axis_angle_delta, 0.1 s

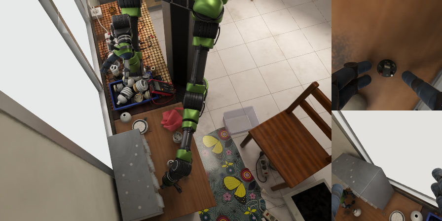R 528 -16 500, 86 1 -51, -12 -97 -21, 126, tips 0 -75 146, 12 74 147, -12 74 147. L 767 388 28, 0 0 -100, 89 -45 0, 44, tips 0 31 146, 12 -30 147, -12 -30 146. Camera 900 520 1443, -32 -24 -92, -49 87 -6

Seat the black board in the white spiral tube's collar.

right position: 0.0 0.0 0.0; middle: 0.0 0.0 0.0
left position: -0.1 0.0 -0.5; gripper: 3.5; thumb: 0.0 -0.5 0.0; index: 0.0 0.5 0.0; middle: 0.0 0.5 0.0
